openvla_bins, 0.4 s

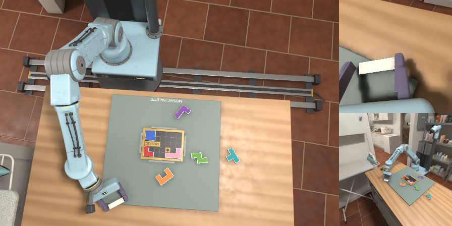R -224 338 944, 38 84 39, -89 45 -11, 67. Base. Camera 1028, -1 -22 -98

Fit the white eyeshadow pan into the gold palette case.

128 128 130 128 128 128 237 128 128 128
